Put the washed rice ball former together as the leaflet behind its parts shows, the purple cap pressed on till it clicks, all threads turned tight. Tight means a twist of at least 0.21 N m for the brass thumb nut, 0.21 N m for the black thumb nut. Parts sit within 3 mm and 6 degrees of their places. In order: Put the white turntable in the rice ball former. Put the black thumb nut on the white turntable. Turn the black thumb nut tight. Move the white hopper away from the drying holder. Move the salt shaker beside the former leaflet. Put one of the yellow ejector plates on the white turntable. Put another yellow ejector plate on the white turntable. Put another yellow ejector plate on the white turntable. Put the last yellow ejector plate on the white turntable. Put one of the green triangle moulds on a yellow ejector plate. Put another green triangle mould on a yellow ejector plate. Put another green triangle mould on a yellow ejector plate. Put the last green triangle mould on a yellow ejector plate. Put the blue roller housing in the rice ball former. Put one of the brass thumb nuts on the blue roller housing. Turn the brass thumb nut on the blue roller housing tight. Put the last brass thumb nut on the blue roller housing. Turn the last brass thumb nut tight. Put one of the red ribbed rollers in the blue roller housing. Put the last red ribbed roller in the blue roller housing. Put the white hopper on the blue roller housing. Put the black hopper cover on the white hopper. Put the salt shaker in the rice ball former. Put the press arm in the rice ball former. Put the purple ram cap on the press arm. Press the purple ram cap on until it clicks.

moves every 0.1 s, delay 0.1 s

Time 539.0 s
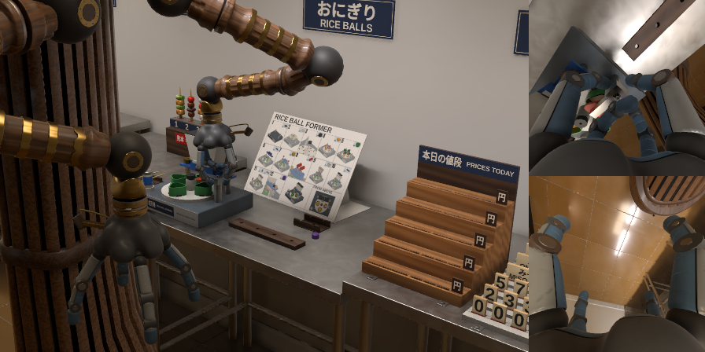C518 R444652542500600500592500539195t500390679i609500679m500609679r391500679e352546510 L465678789507599493573490433000t500535679i529500675m500525626r471500675e541579737

Li503500503r498500503
Li498500502r501500502
Li498500502r501500502
Lr501500501
hold
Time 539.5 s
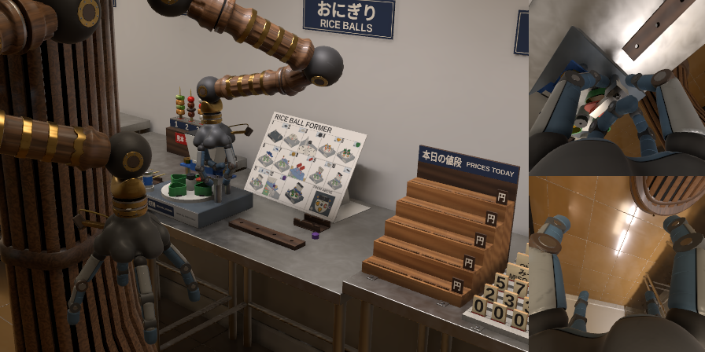C518 R444652542500600500592500539195t500390679i609500679m500609679r391500679e352546510 L465678789507599493573490433000t500535679i532500678m500525626r467500679e541579737

Li500500501
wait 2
L499495501
L500488500
L504479499e508485497
L507473498500501500500e510480494
L505482498
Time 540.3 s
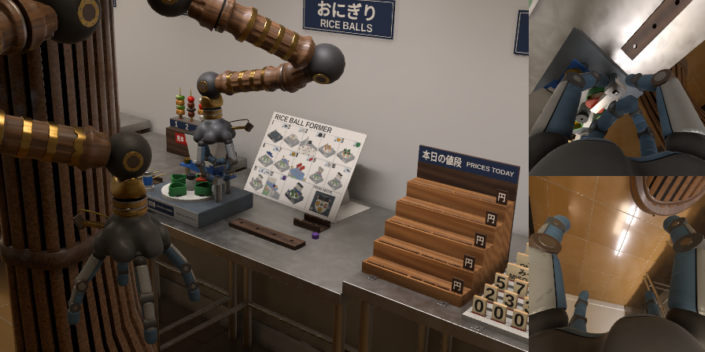C518 R444652542500600500592500539195t500390679i609500679m500609679r391500679e352546510 L466672788507599493573490433000t500535679i532500679m500525626r468500679e542575736

hold
hold
hold
L499500501
hold
